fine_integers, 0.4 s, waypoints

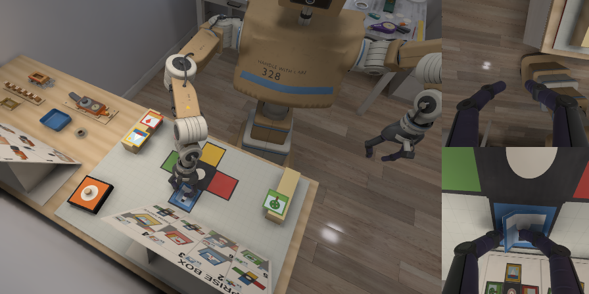R 564 -277 28, 23 -11 -97, 21 98 -6, 15, tips 0 -19 145, 0 13 143. L 365 305 217, 0 0 -100, -3 -100 0, 28, tips 0 22 146, 0 -22 147. Base. Camera 844 -81 831, -53 -12 -84, -25 97 2
56428,-27652,2847,2970,28850,-1254,1512,0,-1915,14542,0,1257,14279,36463,30523,21672,31393,-449,61,2771,0,2243,14632,0,-2188,14659,0,0,0

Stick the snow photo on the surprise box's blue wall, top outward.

56166,-28341,2703,2951,28899,-1358,5904,0,-3405,14496,0,4375,14708,36406,30447,21697,31401,-446,51,2767,0,2241,14637,0,-2222,14669,17,6,1
